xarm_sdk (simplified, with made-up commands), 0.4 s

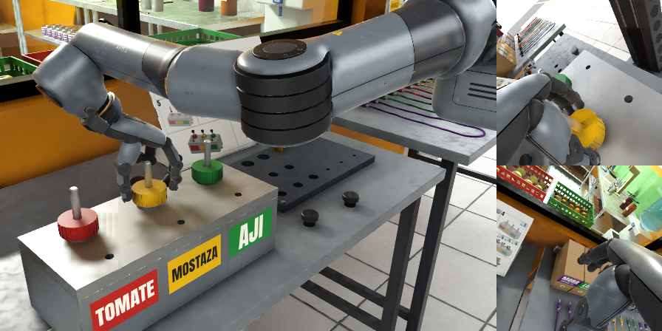R 433 -396 466, -1 0 -100, 90 -43 -1, 96, tips 17 -13 122, 29 106 123, 6 107 125, -18 107 121. L 479 402 155, -2 0 -100, 31 95 0, 62, tips 17 -7 124, 27 -85 125, 6 -85 125, -13 -41 58. Base. Camera -67 907 543, 51 -74 -43, -82 -58 3
right.set_servo_cartesian([432.7, -396.3, 465.5, -179.5, 0.0, 64.7])
right.set_gripper_position(850)
right.move_thumb(16.9, -12.7, 121.9)
right.move_index(29.1, 106.0, 123.5)
right.move_middle(5.6, 107.0, 124.6)
right.move_ring(-18.0, 106.8, 121.1)
left.set_servo_cartesian([479.4, 401.6, 154.8, -179.7, -0.9, 162.2])
left.set_gripper_position(548)
left.move_thumb(16.8, -6.6, 123.7)
left.move_index(27.0, -85.0, 124.6)
left.move_middle(5.6, -84.9, 124.8)
left.move_ring(-13.4, -41.3, 58.3)
base.move(0.0, 0.0, 0.0)

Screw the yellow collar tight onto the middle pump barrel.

right.set_servo_cartesian([431.8, -396.1, 466.0, -179.6, 0.0, 64.7])
left.set_servo_cartesian([478.8, 401.9, 155.8, -179.8, -0.3, 214.5])
left.set_gripper_position(590)
left.move_thumb(16.3, -5.0, 123.7)
left.move_index(27.6, -87.6, 124.6)
left.move_middle(5.6, -88.0, 124.8)
left.move_ring(-13.3, -39.9, 65.8)
base.move(0.0, 0.1, 0.0)
